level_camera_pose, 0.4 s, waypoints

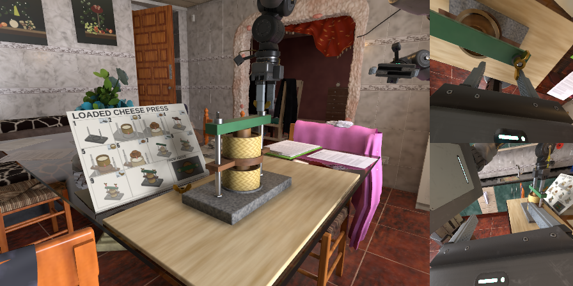R 603 -35 884, -65 10 -75, -76 -10 64, 110. L 149 63 745, 0 100 0, 54 0 84, 66. Base. Camera 337, 0 23 97, 100 1 0
R651491471435510425424490564110 L537516436500600500554500584066 B500500500

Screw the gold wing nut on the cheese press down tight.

R651492471435510425424490564110 L531516433500600500537500593066
